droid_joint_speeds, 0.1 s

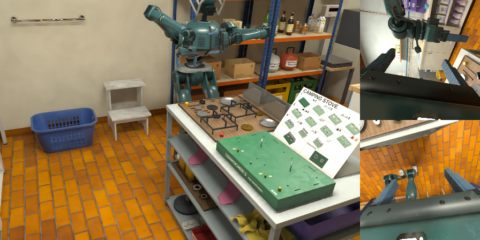R joints -23 130 23 115 -58 71 -144, 389 -304 1036, 0 0 -100, 0 -100 0, 110. L joints 102 22 -95 98 -4 16 9, 431 -164 1181, -1 -99 -10, 10 10 -99, 110. Torso joints 373. Base. Camera 2215 -1200 1662, -81 38 -45, 41 91 4

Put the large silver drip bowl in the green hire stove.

[0.00, 0.00, 0.00, 0.00, 0.00, 0.00, 0.00, 0.00, -0.21, -0.04, 0.23, -0.12, 1.09, -1.03, 1.15, 0.00, 0.000, 0.000, 0.000, 0.00]
